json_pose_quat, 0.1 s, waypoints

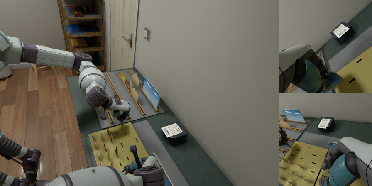R 747 -278 229, -53 39 -76, 82 46 -34, 19, tips 21 38 153, 30 78 154, 6 78 154. L 714 69 141, 3 20 -98, -94 -33 -10, 0, tips 21 -48 153, 29 -68 155, 5 -69 154. Base. Camera 685 -618 881, 13 77 -62, 99 -10 9
{"right": {"position": [0.747, -0.278, 0.229], "rotation": [0.350, -0.522, -0.778, -0.014], "gripper": 0.019, "thumb": [0.021, 0.038, 0.153], "index": [0.030, 0.078, 0.154], "middle": [0.006, 0.078, 0.154]}, "left": {"position": [0.714, 0.069, 0.141], "rotation": [0.090, -0.816, 0.570, 0.043], "gripper": 0.000, "thumb": [0.021, -0.048, 0.153], "index": [0.029, -0.068, 0.155], "middle": [0.005, -0.069, 0.154]}, "base": [0.000, 0.000, 0.000]}

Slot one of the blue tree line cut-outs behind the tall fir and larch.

{"right": {"position": [0.748, -0.278, 0.229], "rotation": [0.349, -0.520, -0.779, -0.013], "thumb": [0.022, 0.038, 0.154], "middle": [0.006, 0.078, 0.155]}, "left": {"position": [0.692, 0.043, 0.132], "rotation": [0.088, -0.811, 0.576, 0.049], "thumb": [0.024, -0.065, 0.147], "index": [0.029, -0.057, 0.151], "middle": [0.006, -0.064, 0.152]}}
